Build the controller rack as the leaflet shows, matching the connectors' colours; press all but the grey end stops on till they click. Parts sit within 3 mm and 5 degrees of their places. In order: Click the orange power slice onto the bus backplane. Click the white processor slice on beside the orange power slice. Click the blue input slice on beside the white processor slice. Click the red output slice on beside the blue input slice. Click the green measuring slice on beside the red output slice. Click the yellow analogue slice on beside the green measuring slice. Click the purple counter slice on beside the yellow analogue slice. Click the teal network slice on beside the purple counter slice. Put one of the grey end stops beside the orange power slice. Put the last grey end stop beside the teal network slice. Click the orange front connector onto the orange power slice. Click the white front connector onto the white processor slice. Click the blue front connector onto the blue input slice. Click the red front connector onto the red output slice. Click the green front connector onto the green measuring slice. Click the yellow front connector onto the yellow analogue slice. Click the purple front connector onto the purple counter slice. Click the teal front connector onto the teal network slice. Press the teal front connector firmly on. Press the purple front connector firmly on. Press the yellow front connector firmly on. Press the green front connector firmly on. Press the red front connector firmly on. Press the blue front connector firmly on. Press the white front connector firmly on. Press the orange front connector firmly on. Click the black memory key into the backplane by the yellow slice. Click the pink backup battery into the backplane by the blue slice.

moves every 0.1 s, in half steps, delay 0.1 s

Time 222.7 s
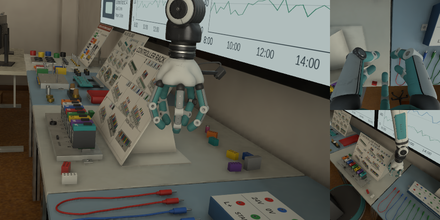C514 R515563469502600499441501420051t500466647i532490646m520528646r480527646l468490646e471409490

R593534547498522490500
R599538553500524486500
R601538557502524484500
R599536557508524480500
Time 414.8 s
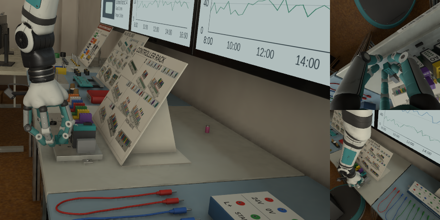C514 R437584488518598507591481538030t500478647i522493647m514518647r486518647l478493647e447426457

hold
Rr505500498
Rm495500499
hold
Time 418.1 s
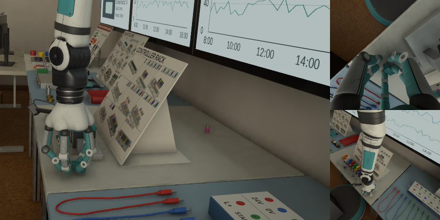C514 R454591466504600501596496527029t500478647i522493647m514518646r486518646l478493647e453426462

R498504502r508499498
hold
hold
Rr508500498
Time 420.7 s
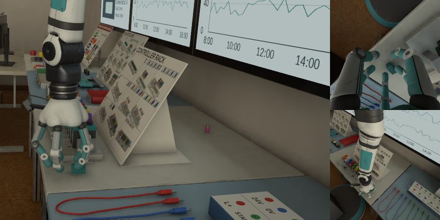C514 R450588465504600501596496526052t500466647i533490646m520528647r480528646l468490647e451424460

R500484502500472500500t500502500i499500500m499499500r500499500l501500500
R506490502498454500500t500501500
R508494504498440500500t500506498i493502497m495494497r505493497l508503497
R510494504498432502500t500500501i500500501m500500501r500500501l500500501
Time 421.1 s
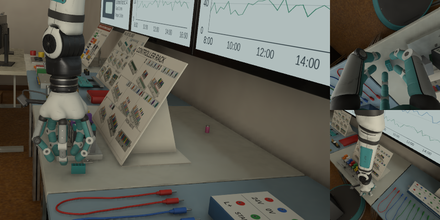C514 R451584465504600501586496551047t500469646i530490646m519526646r481526646l470490646e450420461

R512494506496428502500t500502500i498501500m499498500r501499500l503501500
R512496506496428500500t500497501i503499502m502503502r498503502l496499502
R512496506498428502500
R512496504498428502500
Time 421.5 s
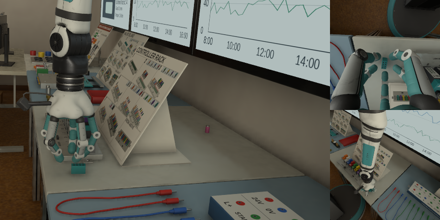C514 R453584466502600501547498588044t500470646i528491646m517524646r482524646l473491646e453419463

R512496504498430502500
R512496506498434502500
R510496506498442500500
R508496504500454500500
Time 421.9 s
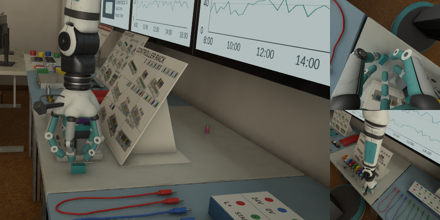C514 R456583467500600500497500600045t500469646i529491646m518525646r482525646l471491647e456419466

R506496504500468500500
R504498504500480500500
R500498504500490500500
hold
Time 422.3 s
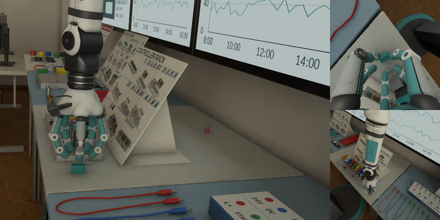C514 R458583467500600500475500597045t500469646i529491646m518525646r482525646l471491647e457418467

hold
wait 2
R498514500
R500528500
R500530500
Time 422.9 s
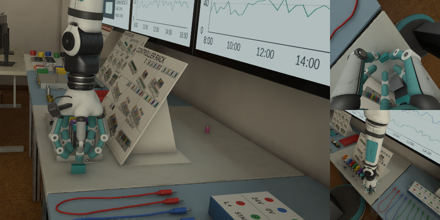C514 R457584467500600500474500597045t500469646i529491646m518525646r482525646l471491647e457420467

R500526502
R498520502
R498512502
hold
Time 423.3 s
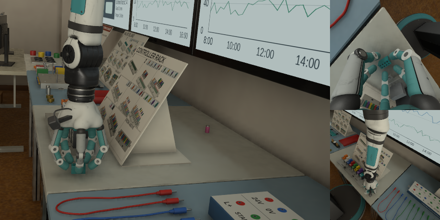C514 R458590467500600500474500597045t500469646i529491646m518525646r482525646l471491647e457426467

hold
Rt500501500i499500500m499499500r501499500l502500500
Rt500504500i496501500m498496500r503496500l505501500
hold
Rt500504500i496502500m497496500r503496500l505502500
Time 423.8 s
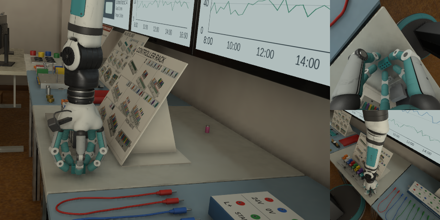C514 R458591467500600500474500597041t500471646i527491646m517523646r483523647l473491647e457426467

Rt500504500i496502500m497496500r503496500l505502500
Rt500504500i496502500r503496500l505502500
Rt500504500i496501500m497496500r503496500l505502500
Rt500504500i500499500m497496500r503496500l501500499
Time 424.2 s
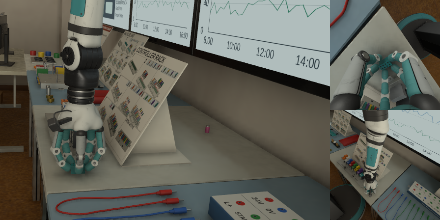C514 R458591467500600500474500597031t500476646i524493647m514519647r486519647l478493647e457426467

Rt500504500i500499500m497496500r503496500l500500499
Rt500504500m497496500r503496500
Rt500504501m497496500r503496500
Rt500504501m497496500r503496500
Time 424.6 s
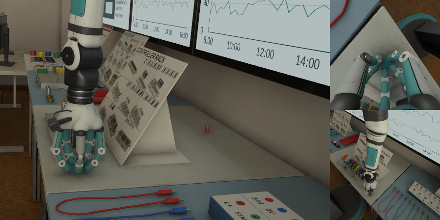C514 R458591467500600500474500597021t500481646i524492647m511515647r489515647l478493647e457426467

Rt500505500m497495500r504495500
Rt500506500m499499500r501499500
Rt500508495i488504494m493491493r507490493l511503494
Rt500515490i478508488m487482485r513482485l522507488
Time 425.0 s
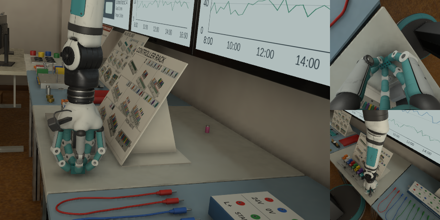C514 R458591467500600500475500597016t500484648i524492647m509513648r491513648l477493647e457426467

Rt500521485i470510481m482475477r518475477l529509481
R498492500i472509482m484476480r516476479l527509483
R498486500m485477481r515477480l527508483
R498476502i473508483m486477481r514477481
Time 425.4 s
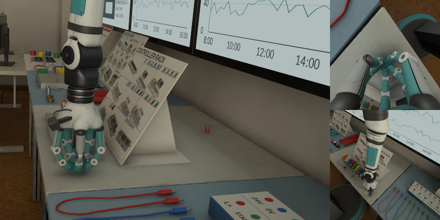C514 R458590467500600500475500597011t500485646i521493646m507511645r493511646l480494645e457426467

R498468502
R500478500
R498492502
R498498502
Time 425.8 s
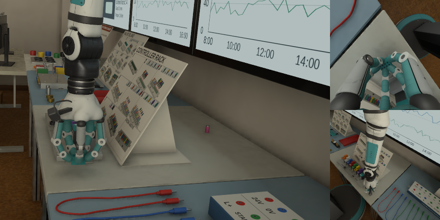C514 R458585467500600500475500597011t500485646i522493646m507511645r493511646l480494645e457421467

hold
R500496502
R498480510
R498462524
R495446556498496500500m487477482r513476481l527507484
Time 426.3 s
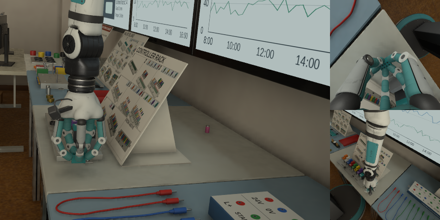C514 R458584468500600500475500597011t500485646i522493646m507511645r493511646l480494645e457419468

R495438586498492500500
R495440604496490498500
R493450608496490498500
R493466598496492500500
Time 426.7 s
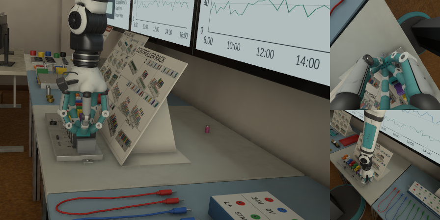C514 R457571484501600498470502595011t500485646i522493646m507511645r493511646l480494646e465407480

R495482578496496500500
R495500552
R496512528500498498500
R498512510
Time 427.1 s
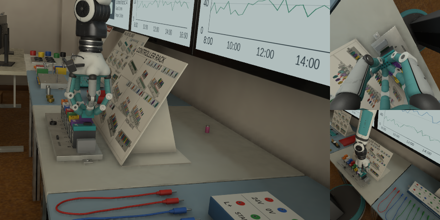C514 R456567502501600495466506594011t500485646i522493646m507511645r493511646l480494646e473405498

Rt500521486i472507482m488477482r512476481l527507482
R498500500502500500500
hold
hold
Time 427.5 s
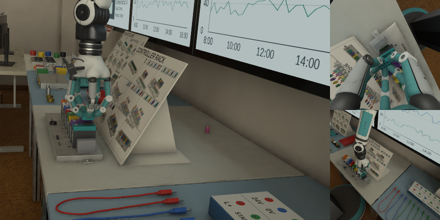C514 R456569503502600495465505594011t500485646i521493646m507511645r493511646l480494646e474406499

R498502500
R498506502502498500500
R498506502
R498506500
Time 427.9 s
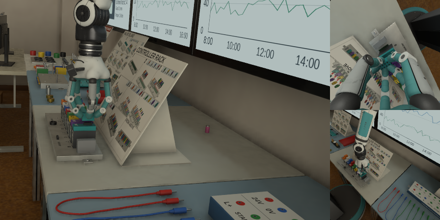C514 R456570503502600496465504594011t500485646i521493646m507511645r493511646l480494646e474407499

R498506498m489477483r511476482
R498508498
R498508500
R498508500
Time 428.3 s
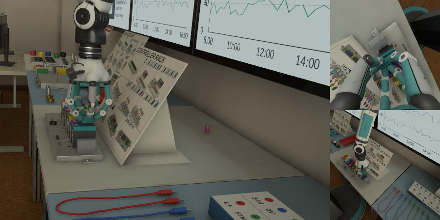C514 R456571503502600496465504593011t500485646i521493646m507511645r493511646l480494645e474409499

hold
hold
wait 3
R498508500
R498512500
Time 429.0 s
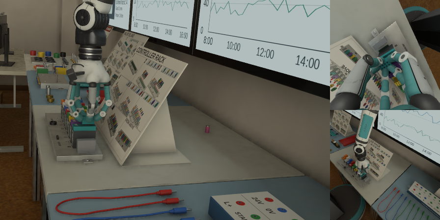C514 R456572503502600496465504593011t500485646i521493646m507511645r493511646l480494645e474409499

R498514498m490477483r510476482
R498514498
hold
Rt500520487i473509483m484478481r516478481l527508483
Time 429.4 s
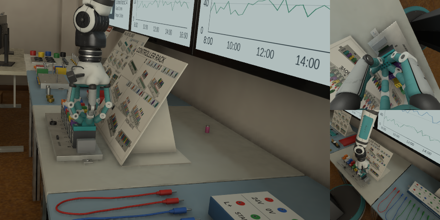C514 R456573503502600496465504593011t500485646i521493646m507511645r493511645l480494645e475411498

R498504500
R498498500
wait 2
Rm485477481r515477480
hold
Rt500515491i479506488m489482486r511482486l521506488
Rt500505497i492502497m496494496r504493496l508502497
Rt500499500i500500501m500501500r500501500l500500501
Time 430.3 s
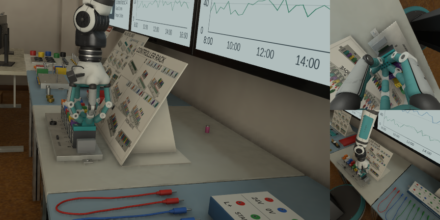C514 R456573503502600496465504593013t500484647i522493646m507512646r493512646l479494646e475411499

Ri501500500l499500500
Rm500500499r500500499
Rt500500499i500500499m500500499r500500499l500500499
Rt500499499i501500499m501500499l500500499
hold
Rt500499500m501501500r499501500l499500500
R498496498t500497500i503499500m503503500r497503500l497499499
R498494498t500498500i502499500m502503500
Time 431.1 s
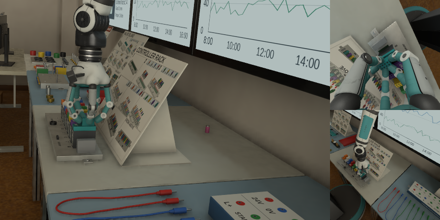C514 R456573503502600496465504593016t500482646i524492646m508513645r492513645l477494646e475411499

R498494498t500493500i505498500m506507500r494508500l495498500
R498494500i504499501m505506502r495506501
R498492500i502499501l498498502
R498490498i500500501m502502501r497502501l500499501
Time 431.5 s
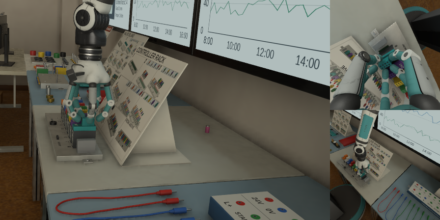C514 R456572503502600496465504593030t500476646i528491646m513519645r487519645l473492645e474409498

R498488498l501500501
R498486500i498501500l502501500
R500490500i497501500l503501500
Ri497501500
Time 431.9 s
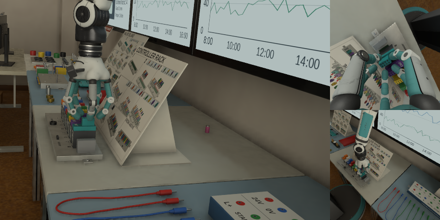C514 R456569503502600496465504593035t500474646i528491647m515521646r485521646l473491647e474407498

R498498500i497501500
hold
Ri499500500
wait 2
R498494500502500500500t500502500i497501500m499498500r502498500l503501500
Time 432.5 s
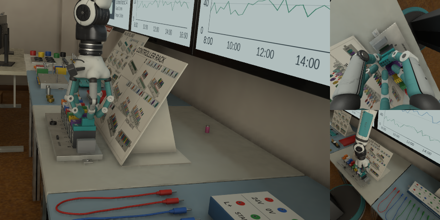C514 R456569503502600496465504593035t500474646i525492647m515521646r485521646l475492646e473406498

R496488502504502502500t500506500i493502500m497495500r504495500l506502500
R496490504506502502500t500509500i490503500m495492500r506492500l509503500
R496498504504502502500t500502500i496501499m498497499r502497499l504501499
R496504502t500508496i487504493m492489493r508489493l513504493
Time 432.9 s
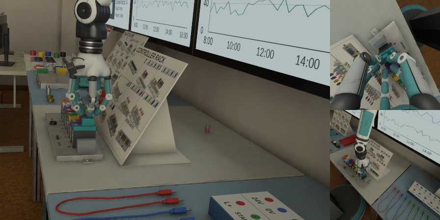C514 R456567504500600499466501594023t500481646i518494647m512516647r488516647l481494647e473405497

R498508500502500500500t500501500i498501500m499499500r501499500l502500500
R500512500t500503501i498501501m499499502r501499502l502500502
R498514500r499501503
R498514500t500503499i496501498m498497498r503496498l504501498
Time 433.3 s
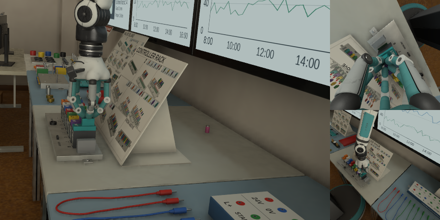C514 R456569504500600500466500594016t500484646i514496645m510513646r491513646l486495646e473407497

R496518500t500511494i484505491m490486490r510486490l515505491
Rt500515490i478506486m486481485r513482485l521507486
Rt500511493i483505490m490486489r510486489l517505490
R498502500t500508496i489504494m493488492r508488492l511503494
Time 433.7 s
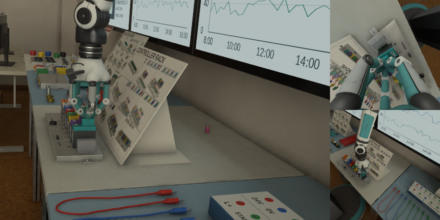C514 R456570504500600500466500594006t500489643i507498642m505509643r494509644l493498642e473408497

R496492502i489503494m493488492r508487491l510503494
R496488500t500509496i489504493m492488491l511503493
R498486502t500508495i490504493m493489492r508489491l510504493
R496488508t500497502i508498504m503504503r497504503l493498504
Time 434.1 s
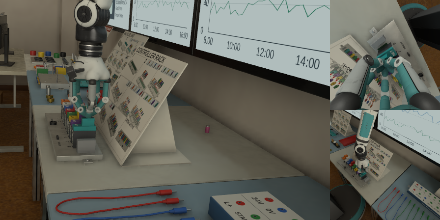C514 R455569504500600500466500594005t500489644i507498643m505509643r494508644l493497642e473407497

R492490520
R486494534t500497502
R483498544
R486504534
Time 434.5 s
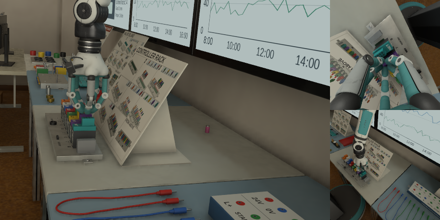C514 R453567509500600500466500594013t500485646i514496646m508512646r492512647l487495646e474405501

R490508520
R496512508
R498514500
R498514498
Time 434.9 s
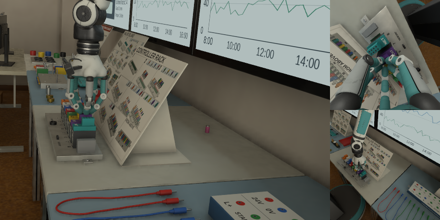C514 R452569513500600500466500594014t500485646i514496646m508512646r491512647l486495646e476408507

R498518500
hold
Rl500499502
R498508500i501498502
R498500500
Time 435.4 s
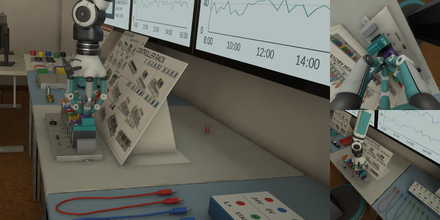C514 R452570513500600500466500594014t500485646i514496645m508512646r491512647l486496645e477409507

R498494500i501498502l499499502
R498492500
R496490508
R490490518i499501499l500500499
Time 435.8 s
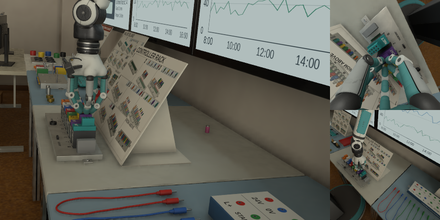C514 R452569513500600500466500594014t500485646i515494647m508512646r491512647l486495648e476407507

R486494534
R483500542
R486504534
R492508520
